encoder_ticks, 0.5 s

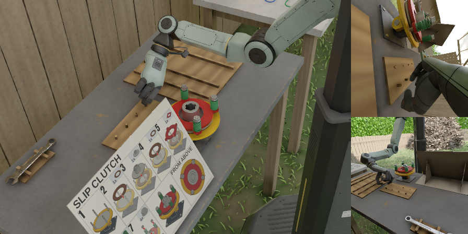R joints -54 30 64 53 -90 -132, 292 590 48, -3 58 -82, -99 7 8, 16, tips 22 32 129, 23 81 131, 8 53 89, -13 48 79. Torso joints 696. Base. Camera -979 540 1149, 72 -3 -69, -11 -99 -6
1439,2385,2771,2649,1028,551,16,22,32,129,23,81,131,8,53,89,-13,48,79,696,0,0,2048

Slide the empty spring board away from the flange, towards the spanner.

1437,2384,2750,2646,1045,532,16,22,32,129,23,81,131,8,52,89,-14,48,79,696,0,0,2048
